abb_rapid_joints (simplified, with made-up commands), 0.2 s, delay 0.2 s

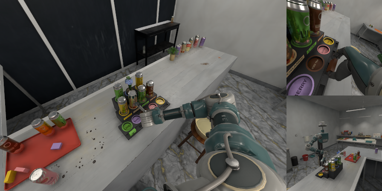R joints 52 57 -92 109 17 -91 151, 480 -303 61, 32 -1 -95, 22 -97 9, 45, tips 15 14 124, 24 74 126, 7 74 126, -10 43 56, -22 42 51. Torso joints 895. Base. Head -28 46. Camera 124 -43 718, 61 -32 -72, -47 -88 0
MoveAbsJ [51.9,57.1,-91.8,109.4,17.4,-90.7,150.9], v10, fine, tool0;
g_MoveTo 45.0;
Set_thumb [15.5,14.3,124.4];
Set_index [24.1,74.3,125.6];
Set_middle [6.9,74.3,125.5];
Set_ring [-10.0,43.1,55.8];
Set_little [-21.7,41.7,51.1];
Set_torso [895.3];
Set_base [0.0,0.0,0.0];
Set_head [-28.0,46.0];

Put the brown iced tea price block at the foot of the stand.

MoveAbsJ [50.9,56.6,-92.1,108.1,15.8,-88.8,151.3], v30, fine, tool0;
g_MoveTo 30.3;
Set_thumb [16.4,29.4,122.4];
Set_index [23.2,66.7,124.5];
Set_middle [6.5,67.0,123.8];
Set_ring [-10.1,43.4,55.6];
Set_little [-21.1,40.8,51.8];
Set_base [0.0,0.1,0.0];
Set_head [-28.1,46.0];
